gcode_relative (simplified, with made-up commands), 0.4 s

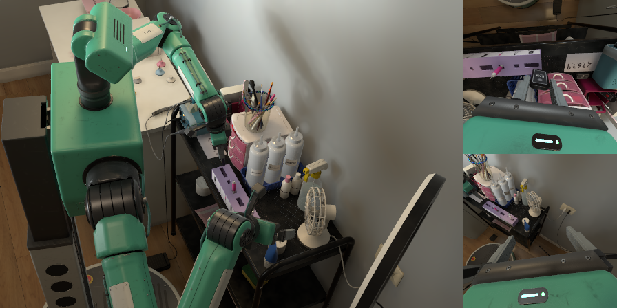R 420 -318 461, 60 43 -67, 73 -63 25, 110. L 437 228 154, 19 5 -98, 3 100 6, 41. Base. Camera 90 -1035 1527, 20 66 -73, 97 -21 8

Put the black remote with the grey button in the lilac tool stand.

T2 G91 G1 X5.6 Y-17.9 Z-9.3 A-2.9 B3.9 C11.0 S35.2
